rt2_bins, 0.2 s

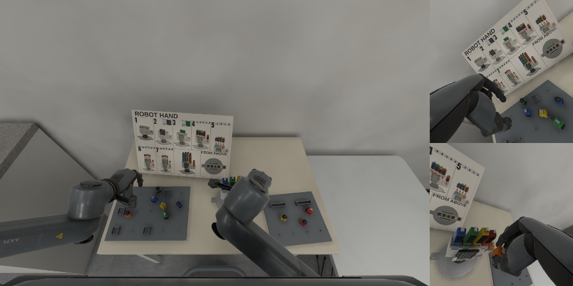R 369 -111 223, 0 0 -100, 83 -56 0, 18, tips 17 30 123, 25 64 124, 6 64 124, -13 42 57. L 393 277 178, 0 0 -100, -100 0 0, 18, tips 17 -22 123, 26 -71 125, 6 -44 75, -13 -40 67. Base. Head 0 53. Camera 123 2 800, 61 0 -79, 0 -100 0

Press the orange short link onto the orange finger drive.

0 155 107 133 128 128 177 245 128 128 128 128 128 128 128 128 128 128 128 128 128 128 128 128 128 128 205 128 128 128 128 128 128 128 128 128 128 128 128 128 128 128 128 128
